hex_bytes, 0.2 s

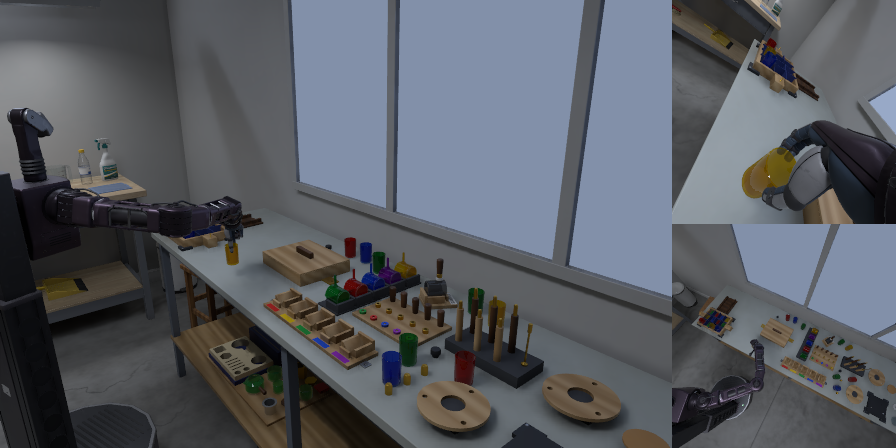R -394 619 1657, 0 100 0, -17 0 99, 41, tips 12 12 104, 20 65 105, 5 65 105, -8 36 47, -18 35 42. Base. Camera 732, -1 31 95, 100 2 0

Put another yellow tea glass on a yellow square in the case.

7CE85479C8018039ADAE6800800800800800800800800800800800800800800800800800800
